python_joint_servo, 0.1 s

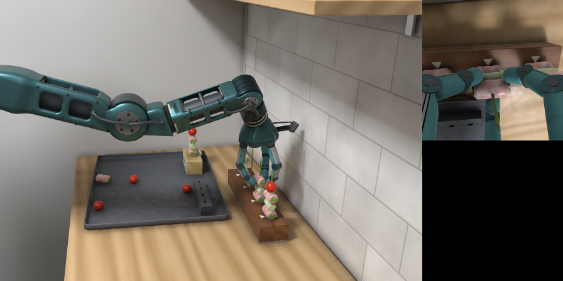R joints 5 65 43 29 -82 119, 726 -20 109, 10 -11 -99, -57 -82 3, 29, tips 0 -22 152, 20 12 152, -20 12 152. Torso joints 633. Base. Camera 355 -980 587, 22 91 -35, 97 -24 1
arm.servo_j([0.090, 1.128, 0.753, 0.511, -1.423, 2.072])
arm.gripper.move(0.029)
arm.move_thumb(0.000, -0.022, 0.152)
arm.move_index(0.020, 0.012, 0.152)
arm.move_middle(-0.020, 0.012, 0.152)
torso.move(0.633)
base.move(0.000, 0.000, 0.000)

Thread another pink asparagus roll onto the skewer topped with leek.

arm.servo_j([0.090, 1.127, 0.748, 0.512, -1.417, 2.068])
arm.move_thumb(0.000, -0.023, 0.152)
arm.move_index(0.021, 0.012, 0.152)
arm.move_middle(-0.021, 0.012, 0.152)
